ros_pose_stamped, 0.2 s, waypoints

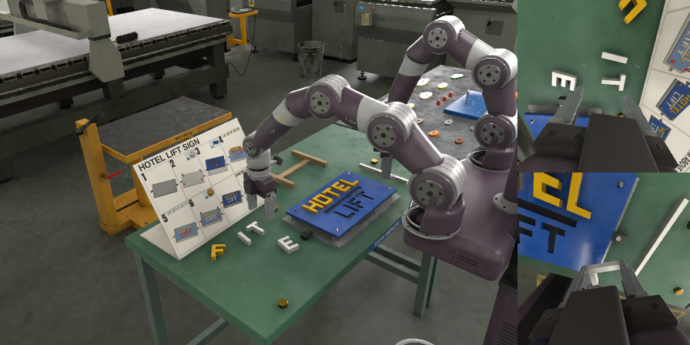R 372 -174 90, 0 -2 -100, 52 -85 2, 55. L 537 265 88, -1 -1 -100, 99 -14 -1, 72. Base. Camera -268 1089 871, 61 -62 -49, -73 -68 -4
right_pose: {position: {x: 0.3718, y: -0.1736, z: 0.0903}, orientation: {x: 0.963, y: 0.271, z: 0.000, w: 0.008}}
right_gripper: {position: 0.0550}
left_pose: {position: {x: 0.5371, y: 0.2648, z: 0.0881}, orientation: {x: -0.756, y: -0.655, z: 0.007, w: 0.000}}
left_gripper: {position: 0.0723}
base: {forward: 0.0000, left: 0.0000, turn_left: 0.000}

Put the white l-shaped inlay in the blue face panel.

right_pose: {position: {x: 0.3745, y: -0.0508, z: 0.0892}, orientation: {x: 0.862, y: 0.506, z: 0.000, w: 0.001}}
right_gripper: {position: 0.0450}
left_pose: {position: {x: 0.5566, y: 0.3247, z: 0.0591}, orientation: {x: -0.769, y: -0.640, z: 0.004, w: 0.001}}
base: {forward: 0.0000, left: 0.0001, turn_left: 0.000}
